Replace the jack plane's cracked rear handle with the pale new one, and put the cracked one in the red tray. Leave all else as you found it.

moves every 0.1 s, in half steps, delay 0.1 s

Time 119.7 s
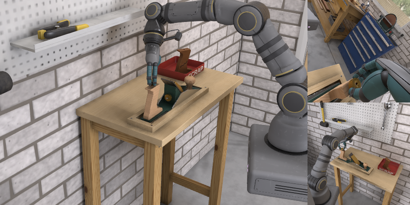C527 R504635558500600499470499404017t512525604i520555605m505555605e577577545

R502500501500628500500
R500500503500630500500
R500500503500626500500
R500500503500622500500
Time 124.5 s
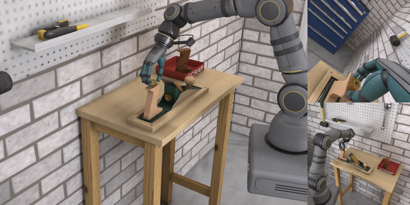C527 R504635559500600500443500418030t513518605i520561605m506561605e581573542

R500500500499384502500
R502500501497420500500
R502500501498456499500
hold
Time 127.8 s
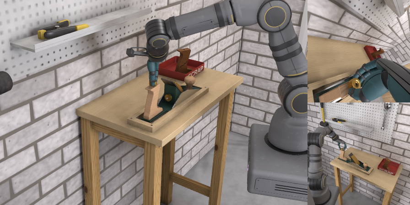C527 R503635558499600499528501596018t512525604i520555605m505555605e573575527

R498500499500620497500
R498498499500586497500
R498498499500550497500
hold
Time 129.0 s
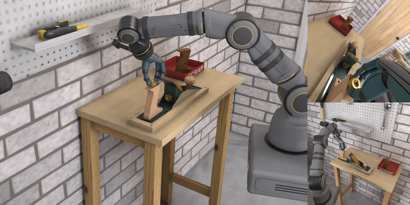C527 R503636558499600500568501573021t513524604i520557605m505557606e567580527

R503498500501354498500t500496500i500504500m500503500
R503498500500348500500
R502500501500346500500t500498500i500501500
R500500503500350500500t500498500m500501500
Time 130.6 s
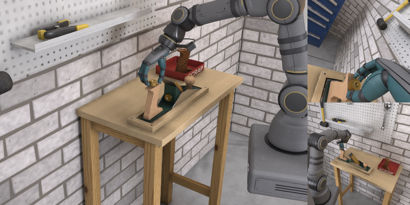C527 R504635558501600500418501443030t513518605i520561605m505561606e586570538

R499500502499356502500
R500500503499380502500
R502500501498416499500
R502500501498454499500
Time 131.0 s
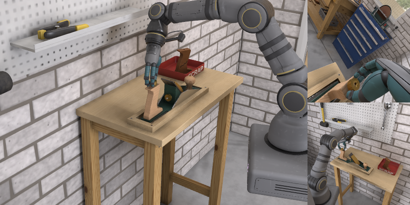C527 R503635558499600500483500401030t513518605i520561605m505561606e572581548

hold
hold
hold
R500500500500500500500
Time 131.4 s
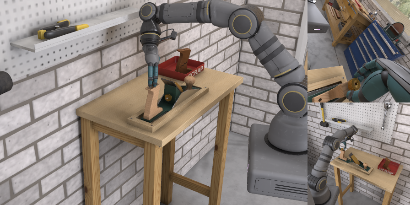C527 R503636558500600499497499400030t513518605i520561605m505561606e570583548

hold
Rt500506500i500495500m500494500
Ri500490500
R500498500500504500500t500506500i500495500m500494500
R500498500500506500500t500501500i500497500m500494500
R499498502500512500500t500505499i500498499m500498499
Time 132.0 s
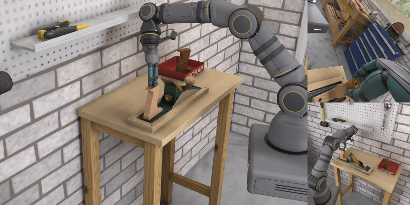C527 R503636558500600499496499400020t513522605i520555606m505555606e570583548

R499500502500520500500t501511497i500495499m500496498
R500500503500538500500
R502500501500560500500i499495498
R503498500500588500500t502511497i499493498m500495498
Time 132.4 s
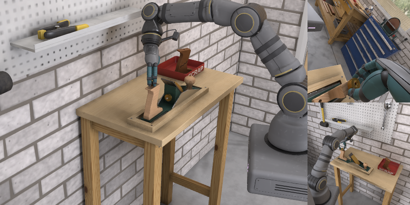C527 R503636558500600499482499402018t512523605i521555606m505554605e574579547

R501498498500614500500
R501498498500632500500
R501498498500638500500t503513496m500495498
R501498498500636500500t504515496i498493498m500494498
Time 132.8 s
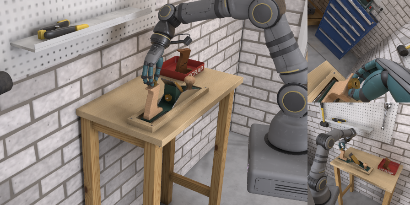C527 R503636558500600500426500433018t511523605i521554605m505553605e588569538

R501498498500628500500t504516496
R501496498500620500500
R500496497500608500500t504515496i499492498
R498498499502600501500
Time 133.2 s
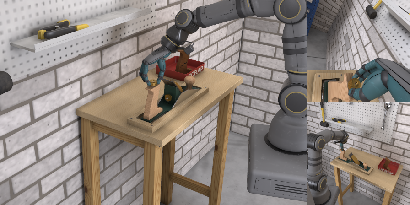C527 R504636558501600499400501501017t512524604i520555606m505554606e598565530

R497498498502596501500
R497498498502594501500
R497498498502602501500
R497498498502612501500
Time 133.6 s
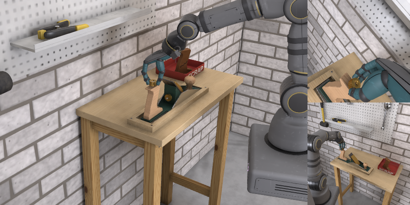C527 R504636558501600498416501554017t511524604i521554606m505555606e599565528

R497498498503624500500t505514496i498491497m500492497
R497498498503632500500
R497498498503640500500
R497498498503644500500
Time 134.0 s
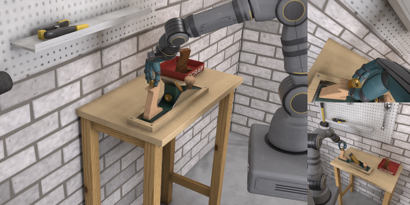C527 R504636558500600498472502596017t512524605i521554605m506555606e587568527

R497498498501648498500
R497498498501650498500
R497500498501636496500
R496500499501612496500t506514496m499492497
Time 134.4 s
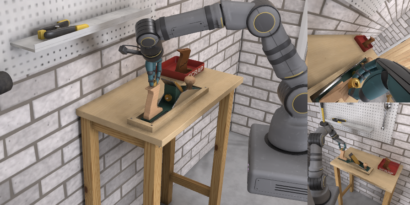C527 R504636558499600499554501584017t512524605i521554605m506555606e567580527

R497498500500576497500
hold
R498498499500516500500
hold
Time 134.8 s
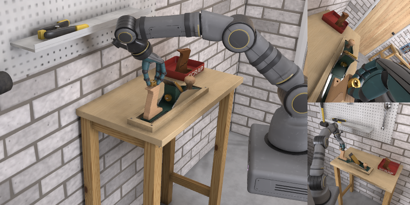C527 R503636558500600499584500554017t514524605i521555606m505554605e560587529

hold
hold
R497498500500492500500t502510497i498493498m500495498
R497498500500482500500t500503499i499498499m500499499
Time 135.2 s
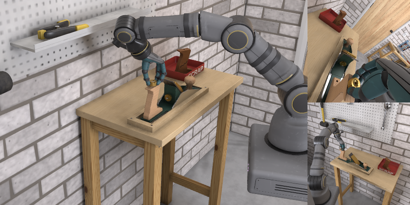C527 R503636558500600500585500553017t515524605i521555606m505554605e560587529

R498498499500460500500t500499500i500501500m500501500
R500498500500434500500t500498500m500501500
R500498500500398500500t500498500i500501500m500501500
R500498500500370500500t500497500i500502500m500502500
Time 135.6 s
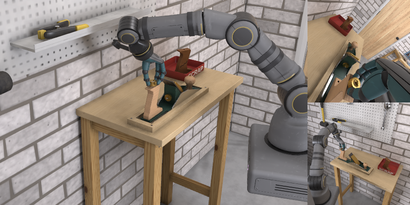C527 R503636558500600500569501573021t515523605i521558606m505556606e567580527

R500498500500354500500t500494500i500505500m500505500
R501498498500348500500t499495500i500504500m501506500
R502498501500348500500t499497500i500502500
R502498501502350501500t499499500m500501500
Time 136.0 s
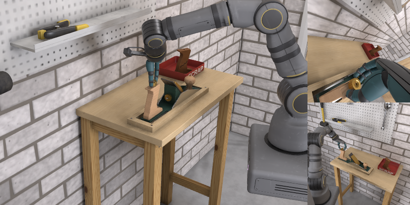C527 R503635558500600499492501600031t514518605i520562606m505562606e587568527

R500498503502364501500t499500500
R499498502500378503500
R498498503499392502500
R498498503499398502500
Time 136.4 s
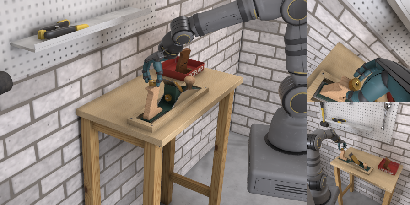C527 R504636557501600499424501565031t513517605i520562606m505562606e599565528

R498498506502402501500
R498500506502402501500
R498500503500396503500
R499500502499384502500
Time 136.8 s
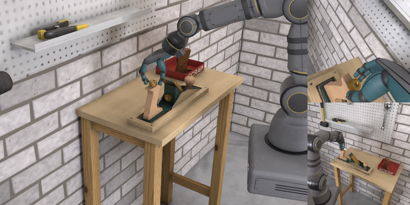C527 R504636558502600500401502513031t513517605i520562606m505562606e598566530

R497498500498372503500
R497498500498360503500
R497500500498352503500
R499502502499346502500
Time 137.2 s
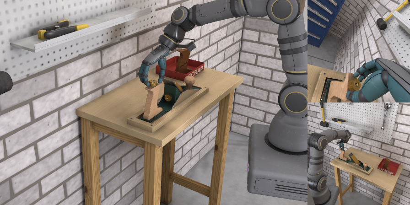C527 R504635558501600500418501443031t513517605i520562606m505562606e586570538

R499502502499356502500
R499502502499380502500
R502500501498416499500
R502500501500454500500
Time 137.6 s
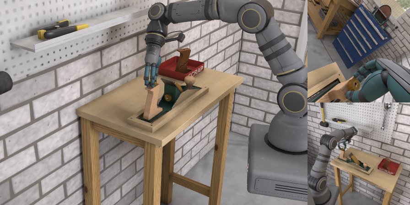C527 R503636558500600500483500401031t513517605i520562606m505562606e571581547

R500498500500480500500
R500498500
hold
hold
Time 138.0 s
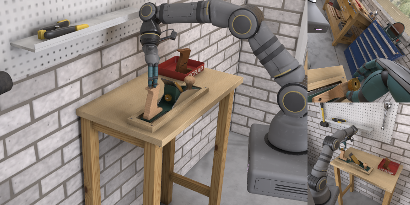C527 R503636558500600500498500400031t513517605i520562606m505562606e570583548

R500500500500502500500t500506500i500493500m500494500
Rt500511500m500489500
R500500500500506500500t500505500i499493500m500494500
R502500501500508500500t500500499i499494499m500494499
R502500501500518500500t500505498i499496499m500498498
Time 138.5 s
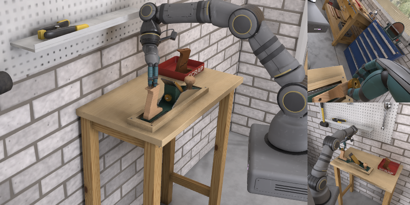C527 R503636558500600500496500400020t513522605i520555606m505554606e570582548

R502500501500530500500t501511497i499495498m500496498
R502498501500552500500t501515496i499494498m500495497
R502498501500576500500
R500498500500604500500i499493498
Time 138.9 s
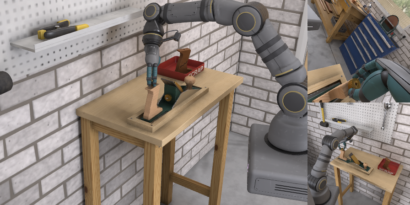C527 R503636558500600500475500403017t512524604i520554605m505554605e575577546

R500498500500626500500t503513497m500494498
R500498500500636500500
R500498500500636500500
R500498500500630500500
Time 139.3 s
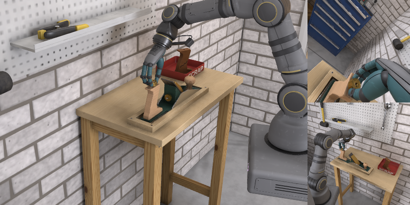C527 R503636558500600500418500443017t512524604i520554605m505554605e590568536

R501496498500624500500
R501496498500612500500
R500498500502602501500
R498498499502596501500
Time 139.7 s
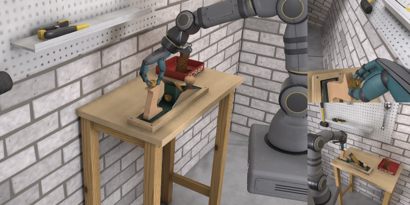C527 R504636558501600499401501510017t512525604i520555606m505555605e599565529

R498498499502594501500
R498498499502598501500
R498498499502608501500
R498498499503618500500
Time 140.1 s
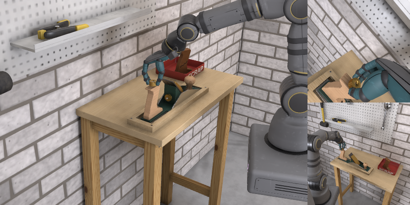C527 R504636558501600498421502562017t512525604i520555606m505555605e598565528

R498498499503630500500
R498498499504636498500
R497498498504642498500
R497498500502646497500
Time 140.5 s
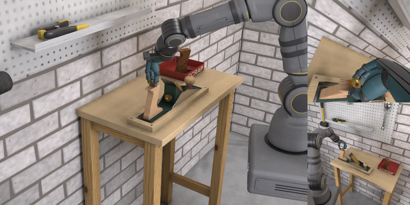C527 R504636558499600498484501599017t513525604i520555606m505555605e584569527

R497498500501650498500
R497500500501644498500
R498500499502622497500
R498498499501592496500
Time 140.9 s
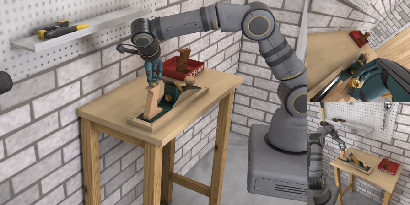C527 R503636558499600500563501577017t512525604i520555606m505555605e565581527

R500498500500554497500
hold
R500498500
hold
